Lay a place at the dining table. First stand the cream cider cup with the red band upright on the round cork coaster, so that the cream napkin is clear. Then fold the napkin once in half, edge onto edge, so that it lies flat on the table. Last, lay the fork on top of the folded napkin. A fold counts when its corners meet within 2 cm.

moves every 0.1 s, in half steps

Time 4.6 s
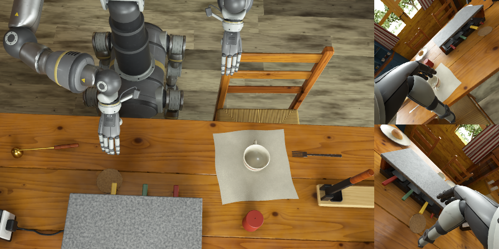C566 R451780363500600500498500400081t513490603i518589604m503590605r489590602l476588586e380740421 L536769429500600500502500600080t513510603i518411604m503411605r489410602l476412586e545774513

hold
R491502499t500503501i500497501m500496500r500496500l500497501 L504506492497498499500t500497501i500503501m500504500r500504500l500503501
R480508498501496497500t500505501i500495501m500495500r500495500l500497502 L509518482497492499500t500493501i500507501m500507500r500507500l500505503
R463514496501494496500m500495500r500495500 L514532468495486498500t500490501i500510501m500510500r500510500l500507504
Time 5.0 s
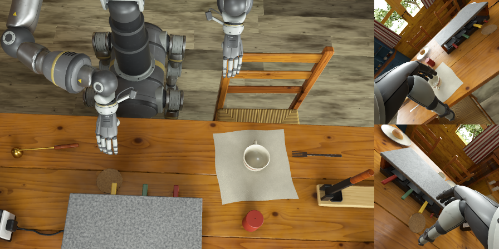C566 R449781362501600500500500400079t513493604i518585605m503586605r490586602l476585587e378740422 L538771426501600498498502600077t513506604i518416606m503416605r490415602l476415588e544774513

R447520493501492496500t500505500i500495500m500495500r500495500 L521544450490480495500t500494501i500504500m500502500r500506500l500504502
R436524492500488494500t500502500i500499500m500499500r500496500l500498501 L528552440488476496500t500484502i500508501m500504500r500505500l500504502
R429526490502488493500t500511502i500495501m500497500l500497502 L530558435485474494500t500499500i500501500r500501500l500499500
R425528492502488493500t500502500i500499500l500499500e434502529 L530562433485472494500t500496500i500503500m500502500r500501500l500501501
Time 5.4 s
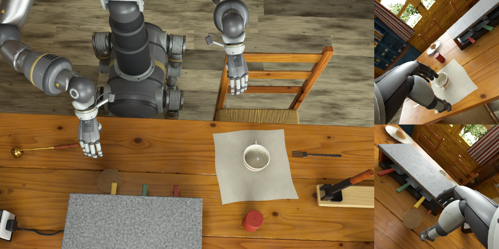C566 R434787361506600501508501400069t513500605i518581606m503582605r490581602l476583588e365742427 L544784413506599490480511597061t513496606i518423606m503420605r490421602l477419589e539779510

R425528490501488491500t500505500i500497500l500498501e436500530 L532562432485470494500t501487499i500507500m500504500
R425528490501488491500t500510500i500495500m500497500e443502532 L532562432485472494500t500503499i500499500m500501500
R425528490502488493500t500497500i500501500m500499500e450500532 L532562432485472494500t500497500i500502500m500503500
R425526492502488493500e453498531 L532562432485472494500t499510499i500495499m500499500
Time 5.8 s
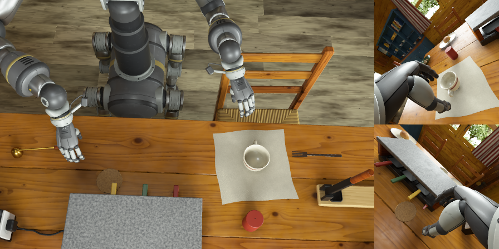C566 R418793359511599503517501402063t513503605i518579606m503580605r490581602l476581589e352742434 L551797397512597481460522589057t513493605i518425606m503423605r490421602l477420590e529786501

R427528491501488491500t500492499m500501500e457498529 L531564430485472493500
R427528489499488492500 L533564430485470493500t500506499m500499500
R427528491500488494500 L533562430485470494500i500499500
R432526492502488493500 L529558435488472496500
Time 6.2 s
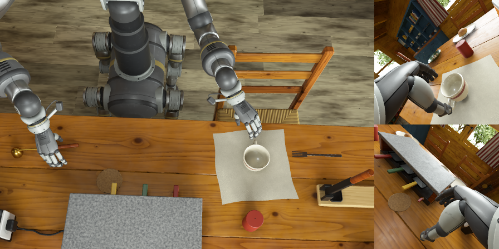C566 R402799357517598505526500404070t513498604i518581606m503581605r490581602l476581589e344742440 L558811382521594475444533576065t513499604i518422605m503422605r490421602l477420590e517790488

R438524492502490493500 L525554443488476496500e461500435
R449518494501492496500 L520542453490482495500e484494453
R467512496499494498500 L514528468492488496500e497494467
R482506498 L509516484496492499500e497496480
